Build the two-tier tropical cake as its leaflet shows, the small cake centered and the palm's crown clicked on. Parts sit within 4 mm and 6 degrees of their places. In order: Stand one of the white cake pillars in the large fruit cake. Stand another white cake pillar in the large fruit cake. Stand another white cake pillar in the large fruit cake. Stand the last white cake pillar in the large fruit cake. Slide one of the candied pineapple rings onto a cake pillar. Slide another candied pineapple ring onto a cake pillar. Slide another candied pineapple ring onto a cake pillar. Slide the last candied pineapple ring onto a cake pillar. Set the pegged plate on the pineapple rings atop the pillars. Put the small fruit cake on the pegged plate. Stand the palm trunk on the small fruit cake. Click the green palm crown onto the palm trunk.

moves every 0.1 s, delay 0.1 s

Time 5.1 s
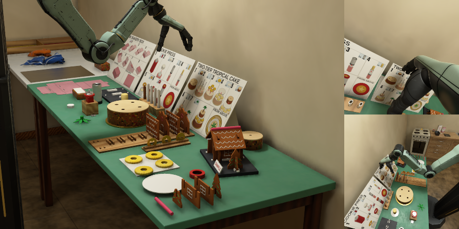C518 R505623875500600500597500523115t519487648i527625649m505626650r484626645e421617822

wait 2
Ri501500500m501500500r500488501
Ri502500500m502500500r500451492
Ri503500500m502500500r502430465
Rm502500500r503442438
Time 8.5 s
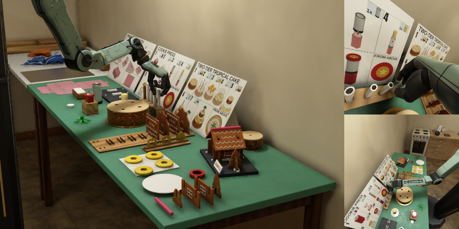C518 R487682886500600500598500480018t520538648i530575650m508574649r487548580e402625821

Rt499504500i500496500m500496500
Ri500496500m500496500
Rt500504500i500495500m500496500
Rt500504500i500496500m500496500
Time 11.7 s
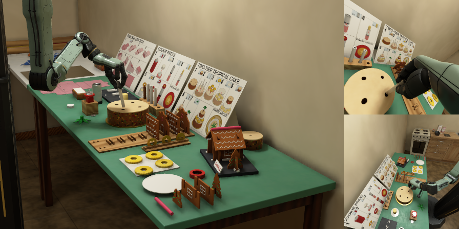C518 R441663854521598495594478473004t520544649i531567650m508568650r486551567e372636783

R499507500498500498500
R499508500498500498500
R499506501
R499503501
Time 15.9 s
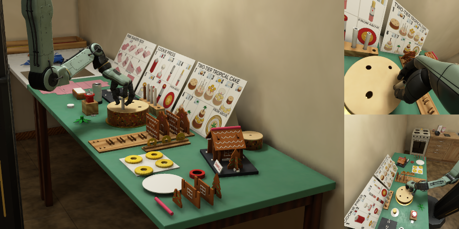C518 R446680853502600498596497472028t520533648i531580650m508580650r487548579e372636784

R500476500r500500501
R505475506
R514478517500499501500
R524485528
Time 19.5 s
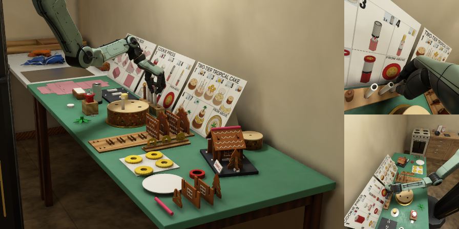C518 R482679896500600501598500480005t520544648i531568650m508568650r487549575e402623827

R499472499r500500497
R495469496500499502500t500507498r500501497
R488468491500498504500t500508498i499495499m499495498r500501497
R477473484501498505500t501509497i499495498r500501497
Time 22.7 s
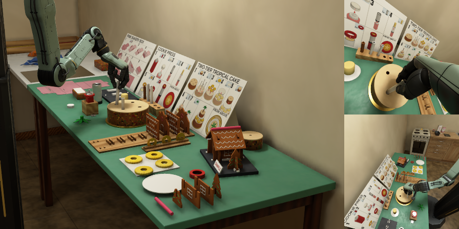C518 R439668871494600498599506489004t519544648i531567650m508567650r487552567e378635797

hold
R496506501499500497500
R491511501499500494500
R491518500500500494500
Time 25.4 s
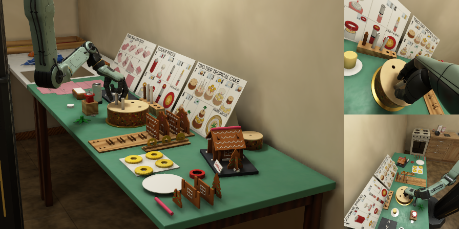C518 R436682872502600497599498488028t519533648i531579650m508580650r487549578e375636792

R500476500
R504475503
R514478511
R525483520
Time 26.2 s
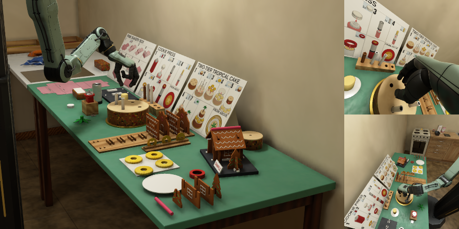C518 R453668885501600498599499488028t519533648i531579650m508580650r487549580e387632813

R538499532502500500500
R537500531
R535502529
R530505524
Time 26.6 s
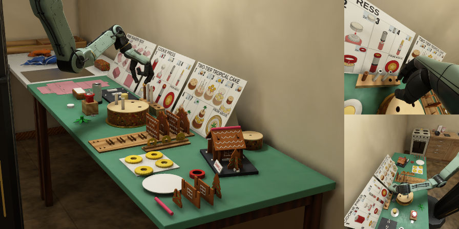C518 R470668899500600499599500488028t519533648i531579650m508580650r487549580e398624827

R520509516502500499500
R510509508
R503505503
R500502500
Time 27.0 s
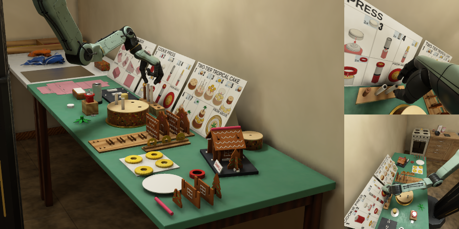C518 R478671905500600500599500488028t519533648i531579650m508580650r487549580e402620832

hold
hold
R500509500t501502500i500498500m500498500
R500518500500499500500i500499500m500499500
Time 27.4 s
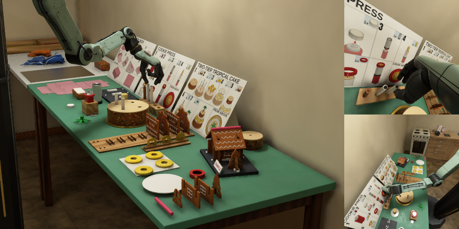C518 R478672905501600500599500488027t519533648i531579650m508580650r487549580e402621831

R500521500t501505499i500498500m500497499r500500498
R500519500t500501500m500498500r500499500
R500515500t500502500i500496500m500496500r500500501
R499510500t500501501i500496500m500496501
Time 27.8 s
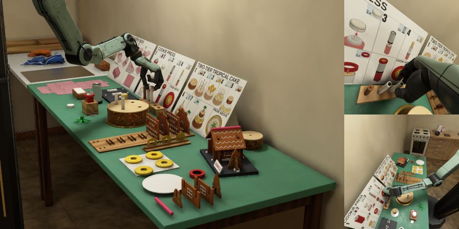C518 R478681905500600500599500489022t520536648i531577650m508577649r487548579e402621831

R499505500t500502500i500496500m500496500
Rt500503500i500496500m500495500
Rt500504500i500496500m500495500
Ri500496500m500495500
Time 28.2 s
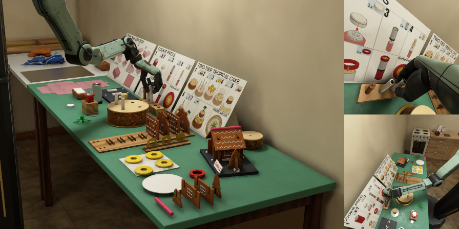C518 R478683905500600500599500489013t520539648i531572650m508571650r487549580e401621831

Rt499503500i500496500m500495500
Rt499504500i500496500m500495500
Rt500499500i500495500m500499500
Rt500501500i500499500m500499499
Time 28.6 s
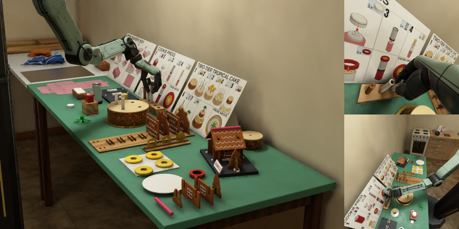C518 R478683905500600500599500489007t519541649i531568650m508566651r487549580e401621831

R500499500t500505498i499499499m500497498r500500499
R500491500t501510498i499499499r500500496
R500482500t501508498i499498499
R500476500i499497499m500496499r500500496
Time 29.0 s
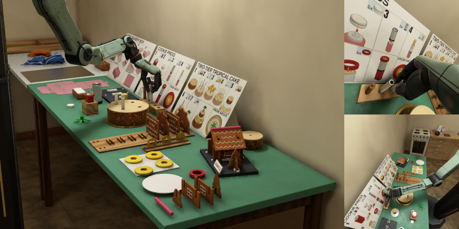C518 R478680905500600500599500489005t520542648i531568650m508566650r487549577e401621831

R500473499500500501500t500506498i499496498r500500497
R500470494500500503500m500496498r500500497
R499469486500499504500t500508498i500495499r500500497
R497473474500498505500t500509497m500496498r500501497
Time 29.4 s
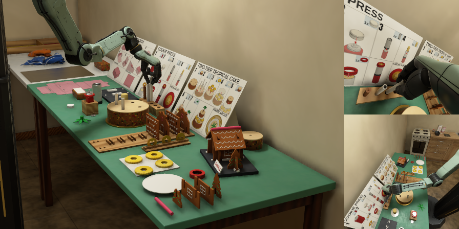C518 R477667904498600501599502490005t520542648i530567649m508565650r487549573e402622829

R495480462500498506500t500510497r500501497
R494488456500498506500i499495498r500501497
R493494454500497506500m499495498r500501497
R493498453499497507500r500501498
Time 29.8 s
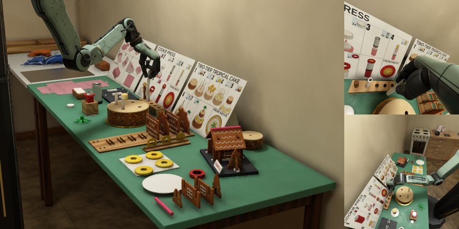C518 R475659887490600502599510493004t520543648i531567650m508566650r487550569e399627818

R494501454499498507500
R494503458500498506500
R494505463500498505500
R496508474499499504500
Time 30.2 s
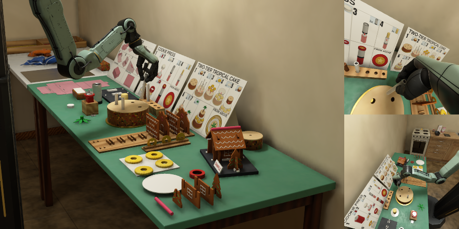C518 R471659868481598502598519497004t520543648i531567650m508565650r487551568e395632806

R498511485499500503500
R500507494t500507498i498496499m500497499r500501499
R500503498t500506499i499497499m500498499
Rr500501500
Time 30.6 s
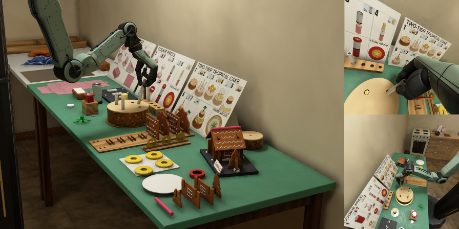C518 R470663862478598501598522497004t520543648i531567650m508565650r487551567e394632804

hold
Rr500500501
R499504500500500499500
R498508499501500497500
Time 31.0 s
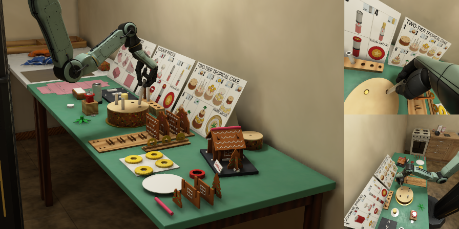C518 R470663862478598501598522497005t520543649i531567650m508566650r487552568e393633804

R498507499
R499504499
R502503500
R503502500
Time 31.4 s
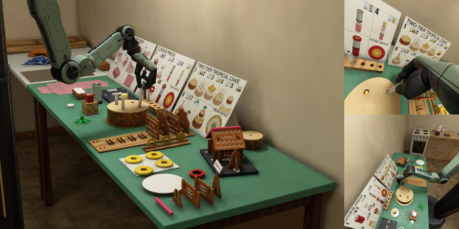C518 R469666861481598502598519497005t520543649i531567650m508566650r487552568e391633802

R504501500
R503501500
R499501500500500497500
R495501500500500494500
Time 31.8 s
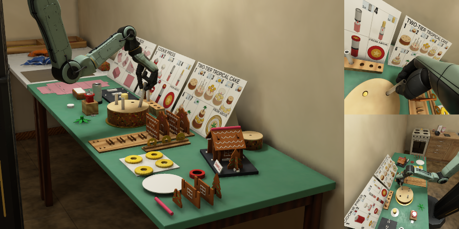C518 R471666861481598502598519497005t520543649i531567650m508566650r487552568e391633802

R490503500500500491500
R489503500500500490500
R492502500501500494500
hold
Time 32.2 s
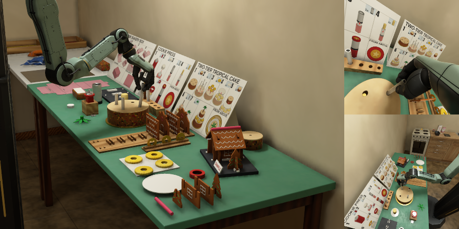C518 R467667861494600502600506497005t520543649i531567650m508566650r487552568e384635797

hold
hold
hold
hold
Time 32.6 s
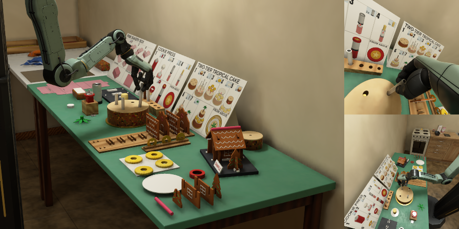C518 R467668862494600503600506497005t520543649i531567650m508566650r487552568e384635797

R495506499499500496500
R492512500499500493500
R492518500500500494500t500507498i499495498
R494522500501500496500
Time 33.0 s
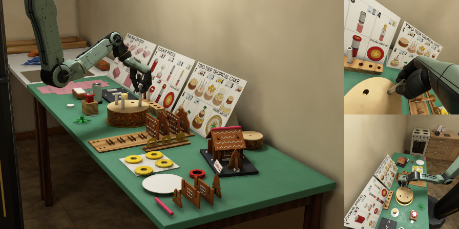C518 R466671862500600502600500497005t520543649i531567650m508566650r487552568e380636793

R497523500
R500521500
R501515500
R500510500
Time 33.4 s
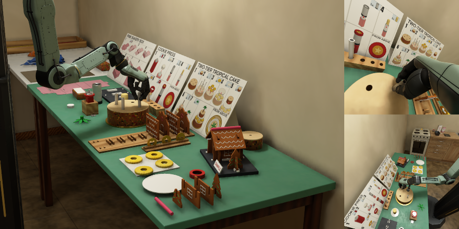C518 R465681862503600502600497497004t519543649i531567650m508566650r487552568e378636791

hold
hold
hold
hold
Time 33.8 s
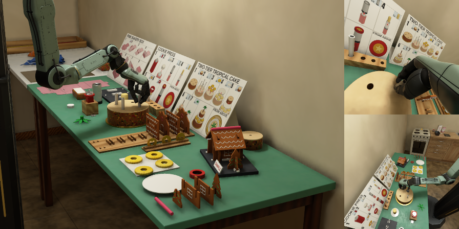C518 R464683862503600502600497497004t519543649i531567650m508566650r487552568e378636791

R500501500t500503499i499498500m500499500
Rt500499500i500499500m500499500
Ri500501500m500501500
hold
Rt500499500i500501500m500502500
Ri500501500m500502500
Rt500495500i500505500m500506500
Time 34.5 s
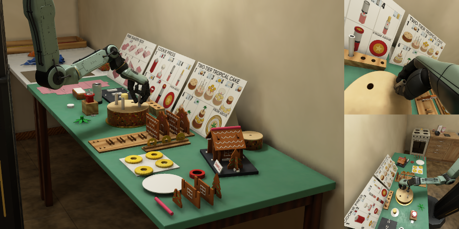C518 R464683862503600502600497497008t519541649i531569650m508567650r487552568e378636791

Rt500493500i500510500m500511500r500498505
Rt500492500i500510500m500511500r500497508
Rt500496500r500497508
Rm500502500r500499506
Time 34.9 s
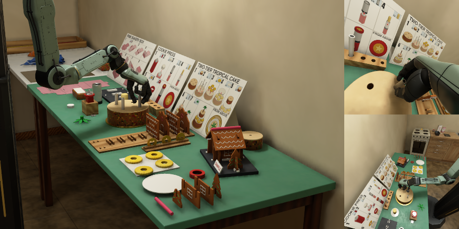C518 R464683862503600502600497497027t519533649i531579650m508579650r487549574e378636791

Ri499500500
R500496500r500500502
R500487500
R500480500r500500501
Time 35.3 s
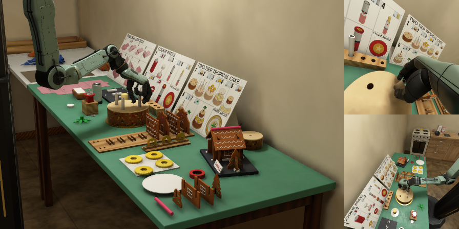C518 R464681861503600502600497497028t519533649i530579650m508580650r487548579e378636791

R500476500499500500500
R502475508499499500500
R504478521
R505485534499498501500
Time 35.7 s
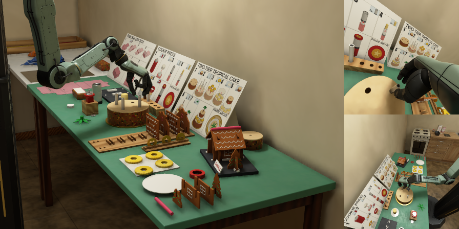C518 R465671864503600502600497498028t519533649i530579650m508580650r487548580e381635796

R507493545499498501500
R508498549500498501500
R507499550500497501500
R507499550
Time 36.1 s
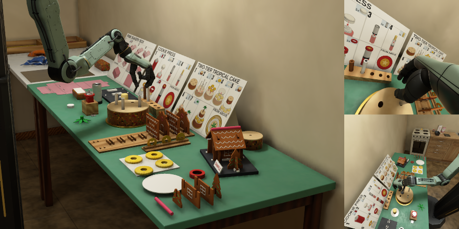C518 R468668884502600501600498501028t519533649i530579650m508580650r487548580e391631812

R508499549500498500500
R507501547500498501500
R506502545500498501500
R506505536501498500500
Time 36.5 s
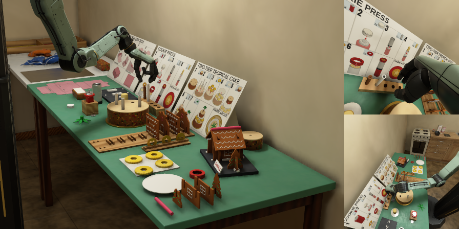C518 R471668906500600499600500504028t519533649i530579650m508580650r487548580e399623829

R504509522501498500500
R501509511
R500505504
hold
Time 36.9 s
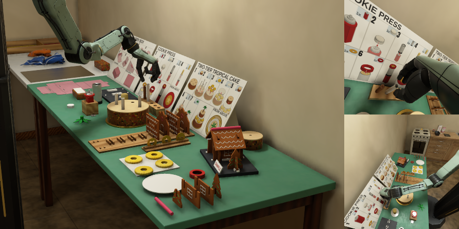C518 R473671915500600499600500506028t519533649i530579650m508580650r487548580e401620834

hold
R500509499t500502500i500498500m500498500
R501518499t501504499m500498499
R501521499t501508498i500497499m500496499r500500497
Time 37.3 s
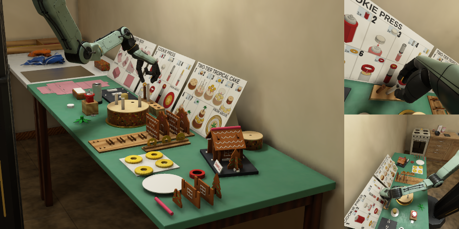C518 R473674915500600500600500506026t519534649i530578650m508579650r487548580e400620833

R500519500t500502500i500499500m500499500r500500499
R500515500t500503500i500498500m500498500r500500499
R500510500t499499501r500500502
R500505500t500503500i500495500m500496500
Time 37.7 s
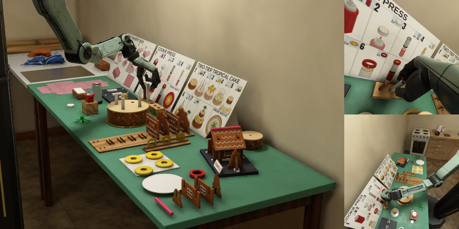C518 R473682915500600500600500506019t520538648i530576650m508576649r487548578e401620834

Rt500503500m500496500
Rt500504500i500495500m500496500
Rt500503500i500495500m500496500
Rt500503500i500495500m500496500
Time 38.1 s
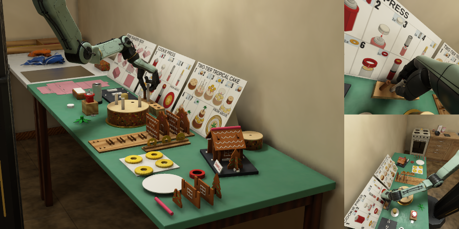C518 R473683915500600500600500506010t520542648i530571650m508571649r487548580e401620834

Rt500504500i500495500m500496500
Rt500499500i500500499m500495500
Rt500502499i500498499m501500500
R500498500t500506498i499497499m500499499r500500499
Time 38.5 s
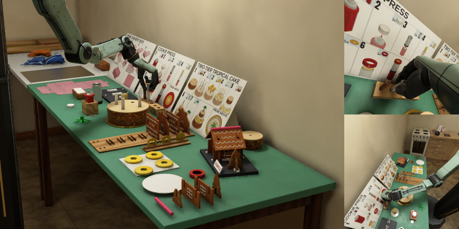C518 R473683915500600500600500506007t520541649i531568650m508567650r487548580e401620834

R500491500t501509497i499496499r500500496
R500482500t501508498m500497498
R500476500r500500496
R499473498i499496499r500500497
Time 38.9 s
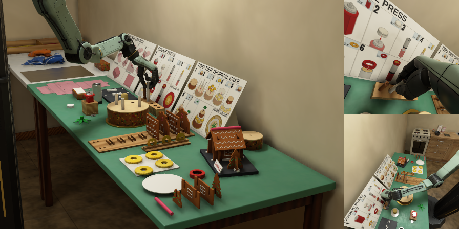C518 R473677915500600500600500506006t520543648i531567650m508568649r487549576e400620833

R498470493500499503500i499495499r500500497
R496468486499498505500t501509498m499497499r500501497
R492473474499498507500t501510497i499494498m499496498r500501497
R488480463499497508500r500501497
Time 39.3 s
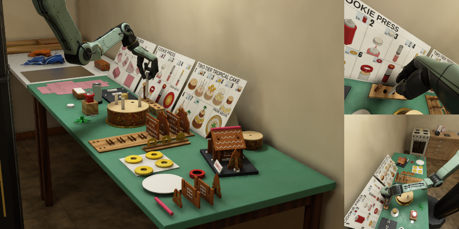C518 R471664910496600500600504508005t520544649i531567650m508568649r487549572e400622829

R486488457499497508500t501509497r500501497
R486495456498497507500r500501497
R486500458498497507500
R487504463498498507500
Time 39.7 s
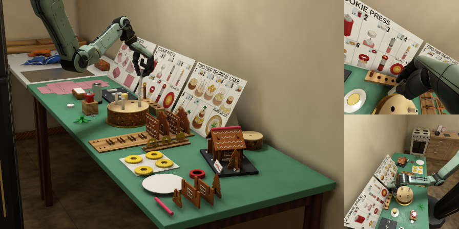C518 R465659892485599499598515513005t519544648i531567650m508568649r487551568e396628817

R491509474498499506500
R495511485499499504500
R499508493499499502500
hold
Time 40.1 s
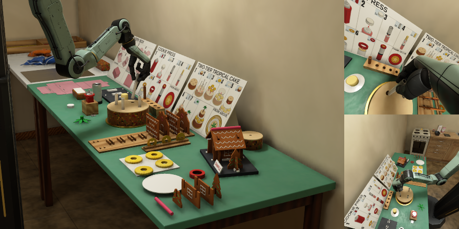C518 R461662881479598497597522515005t519544648i531567650m508568649r487551568e394631811

hold
hold
R498504499504501499500
R497508498507502498500
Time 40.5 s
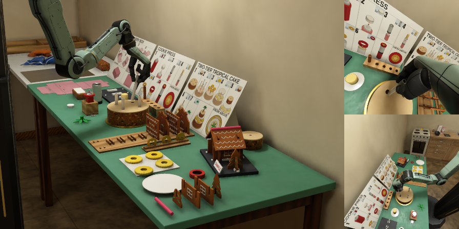C518 R461663882479598498597522515005t519544648i531567650m508568649r487551568e393631810

R498507498505501499500
R499504499
R501503500501500500500
R503502501
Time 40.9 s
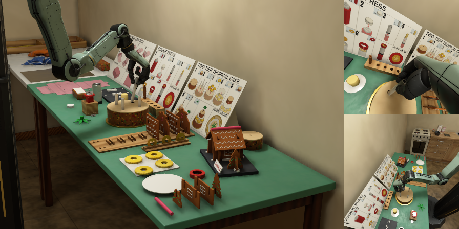C518 R460666881480598504597520515005t519544648i531567650m508568649r487551568e391632807

R504501501
R503500500500500499500
R500501499501500497500
R495502499501500494500
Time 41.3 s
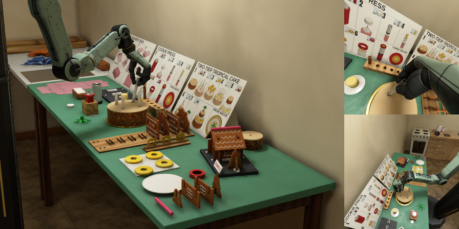C518 R461666881481598505597518515005t519544648i531567650m508568649r487551568e391632807

R490503499501500491500
R488504498502500490500
R492503498501500494500
hold
